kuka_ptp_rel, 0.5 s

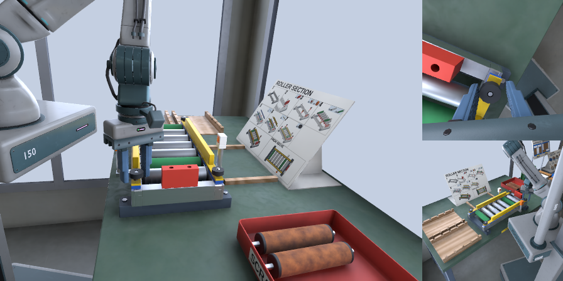R joints -42 47 -62 135 69 43 147, 406 -61 94, 0 -1 -100, -63 -77 1, 39. Torso joints 572. Base. Camera 601 -544 367, -7 94 -34, 99 11 9

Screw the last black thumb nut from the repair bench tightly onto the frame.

PTP_REL {A1 5.26, A2 -6.29, A3 7.45, A4 -0.05, A5 -6.64, A6 -6.78, A7 -43.13}
SET_base({forward 0.0, left 0.0, turn_left 0.05})
